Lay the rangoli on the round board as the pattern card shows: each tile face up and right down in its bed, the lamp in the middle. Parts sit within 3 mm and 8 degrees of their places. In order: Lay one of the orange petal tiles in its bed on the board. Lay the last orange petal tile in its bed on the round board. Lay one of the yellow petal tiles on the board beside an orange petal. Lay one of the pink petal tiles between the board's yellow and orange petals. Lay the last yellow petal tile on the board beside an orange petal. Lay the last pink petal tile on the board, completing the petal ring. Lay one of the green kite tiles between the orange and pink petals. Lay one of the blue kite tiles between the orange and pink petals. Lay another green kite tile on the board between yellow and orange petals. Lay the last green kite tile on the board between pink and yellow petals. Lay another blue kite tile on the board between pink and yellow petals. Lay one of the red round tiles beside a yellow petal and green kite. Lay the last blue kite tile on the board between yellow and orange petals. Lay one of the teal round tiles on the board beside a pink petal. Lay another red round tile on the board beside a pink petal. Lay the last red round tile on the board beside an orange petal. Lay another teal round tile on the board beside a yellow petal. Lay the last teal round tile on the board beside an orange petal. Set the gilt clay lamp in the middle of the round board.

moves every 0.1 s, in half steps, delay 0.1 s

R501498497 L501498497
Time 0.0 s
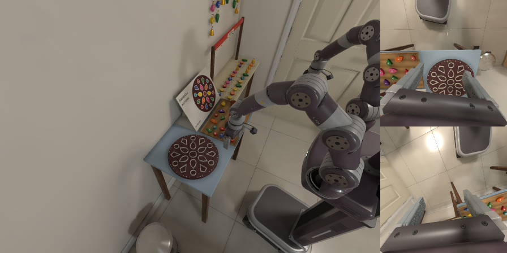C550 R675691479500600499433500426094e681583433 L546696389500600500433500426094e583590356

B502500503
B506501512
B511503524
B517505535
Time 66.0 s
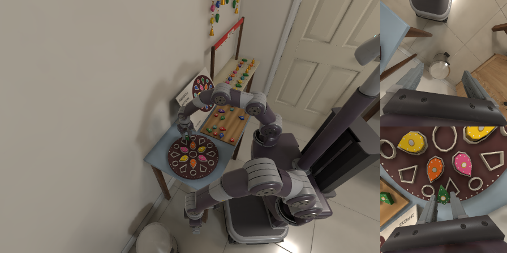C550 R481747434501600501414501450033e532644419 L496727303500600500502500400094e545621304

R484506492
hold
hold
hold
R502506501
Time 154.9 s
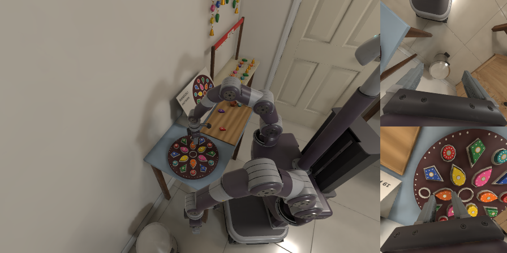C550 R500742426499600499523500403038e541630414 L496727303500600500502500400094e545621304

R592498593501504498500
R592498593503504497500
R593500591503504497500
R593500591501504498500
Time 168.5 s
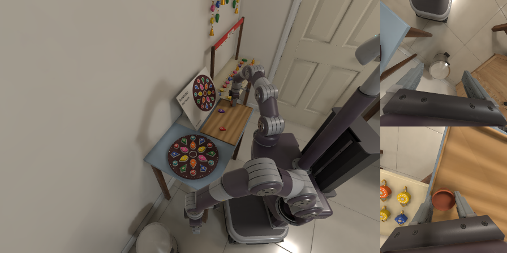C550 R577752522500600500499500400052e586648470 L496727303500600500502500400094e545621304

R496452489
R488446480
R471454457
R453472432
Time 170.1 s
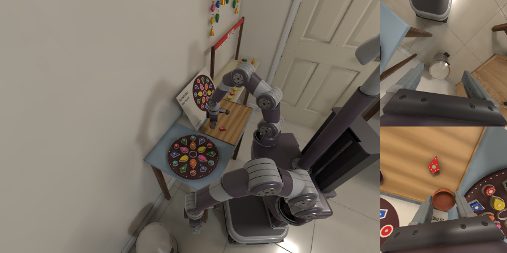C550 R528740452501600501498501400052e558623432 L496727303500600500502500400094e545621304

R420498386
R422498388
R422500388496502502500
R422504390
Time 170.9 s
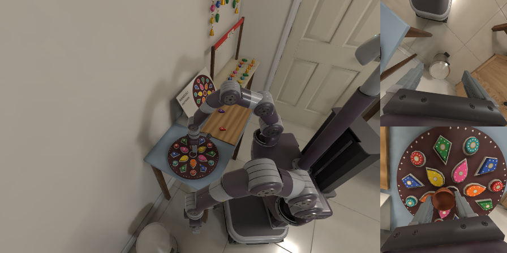C550 R496743408501600500497500400052e538631405 L496727303500600500502500400094e545621304

R489506483
R497500495
hold
hold
R503506500
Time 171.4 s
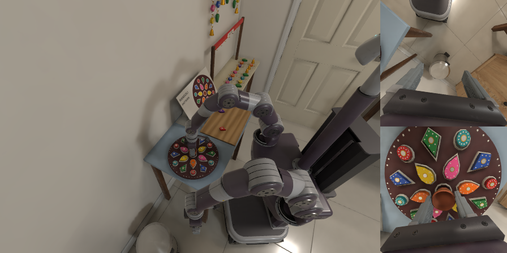C550 R494744406500600499497499400052e537632404 L496727303500600500502500400094e545621304

R503514500
R503518500
R500516500
R500510500
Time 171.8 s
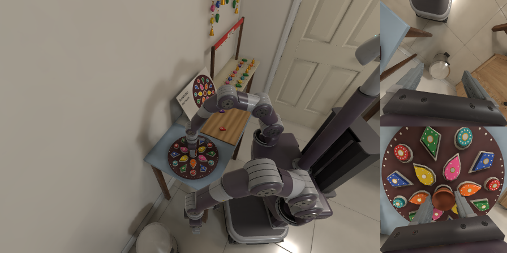C550 R495748406500600499497499400052e535634404 L496727303500600500502500400094e545621304

R503506500500500500514
R503504500500500500506
hold
hold
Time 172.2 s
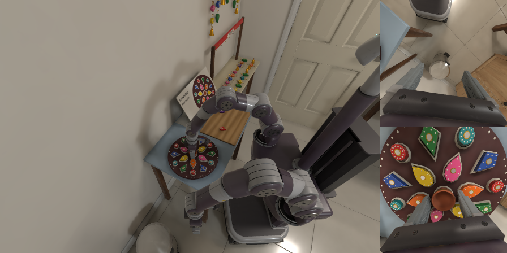C550 R495749406501600499497499400066e535635404 L496727303500600500502500400094e545621304

hold
hold
hold
hold
R500486500
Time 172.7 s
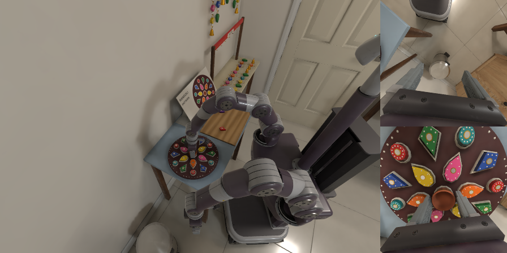C550 R495749406500600499497499400058e535635404 L496727303500600500502500400094e545621304

R503470500
R507450504
R517436511500500500536
R535430524
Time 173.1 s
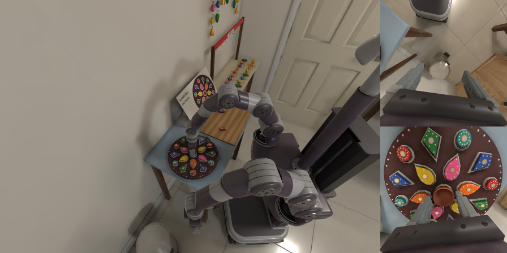C550 R495743406500600499497500400058e538631404 L496727303500600500502500400094e545621304

R556432539
R574448554
R588466563
R593482567501500498500
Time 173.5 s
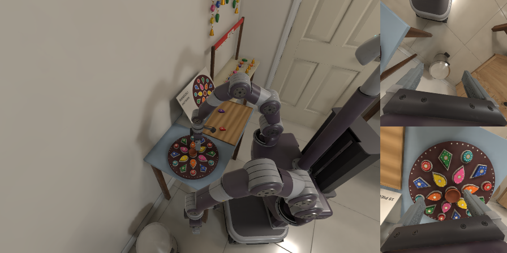C550 R505730414499600499497499400094e550619408 L496727303500600500502500400094e545621304

R593494567
R594498568
R594500568
R586500562
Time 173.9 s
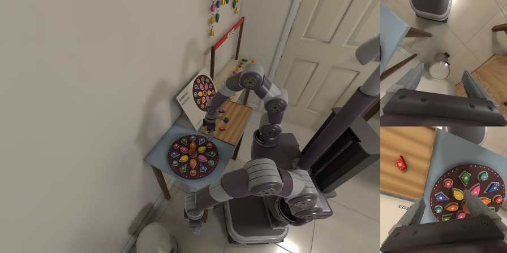C550 R527728430499600499497499400094e565613416 L496727303500600500502500400094e545621304

R574500552
R554500538
R533500523504500498500
R519498511
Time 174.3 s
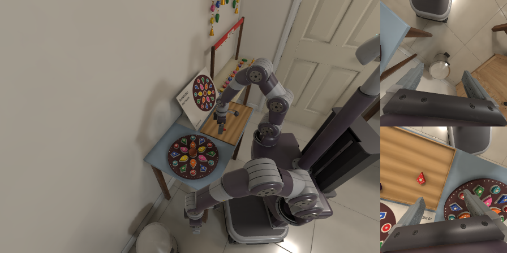C550 R540728439499600499497499400094e571611419 L496727303500600500502500400094e545621304

R507498504
hold
hold
hold
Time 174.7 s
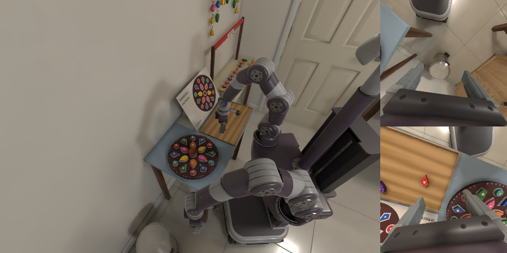C550 R542728441500600500497500400094e572611419 L496727303500600500502500400094e545621304

hold
hold
hold
hold
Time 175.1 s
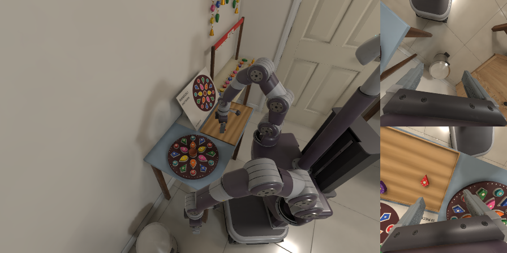C550 R542728441500600500497500400094e571611419 L496727303500600500502500400094e545621304

hold
hold
hold
hold
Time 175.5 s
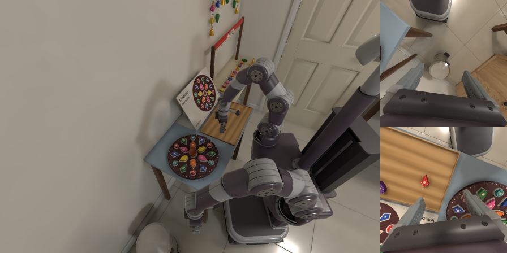C550 R542728441500600500497500400094e571611419 L496727303500600500502500400094e545621304

done
